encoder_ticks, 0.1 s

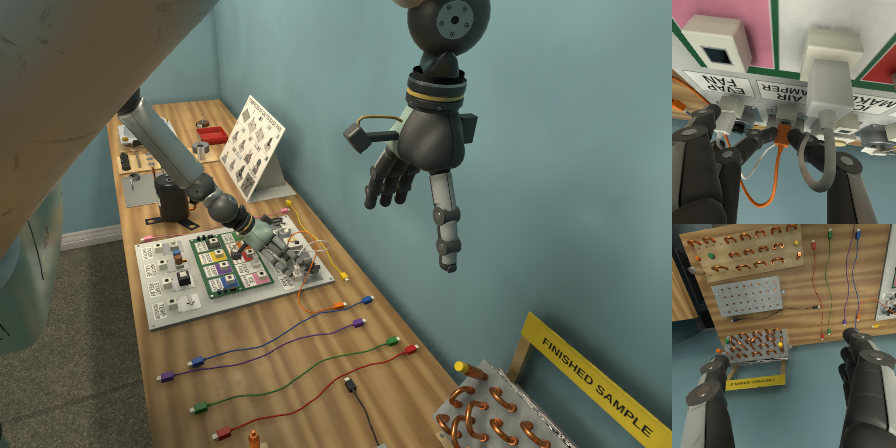R joints 141 20 -127 94 -72 46 65, 540 -147 523, 0 0 -100, 0 100 0, 126, tips 0 -75 145, 23 74 147, 0 74 147, -23 74 147. L joints 62 69 -120 88 10 -15 13, 554 469 53, 68 -5 -73, -3 100 -9, 8, tips 0 12 141, 23 -77 145, 0 -13 145, -23 -78 145. Torso joints 927. Base. Camera 262 -538 807, 34 78 -53, 92 -38 5
3652,2276,599,3117,1234,2568,2792,126,0,-75,145,23,74,147,0,74,147,-23,74,147,2757,2829,678,3044,2162,1876,2191,8,0,12,141,23,-77,145,0,-13,145,-23,-78,145,927,0,0,2048

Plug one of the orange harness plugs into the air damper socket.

3649,2270,597,3108,1234,2570,2790,126,0,-75,145,23,74,147,0,74,147,-23,74,147,2741,2809,678,3013,2167,1892,2204,0,0,-24,115,23,-77,145,0,41,94,-23,-77,145,927,0,0,2048
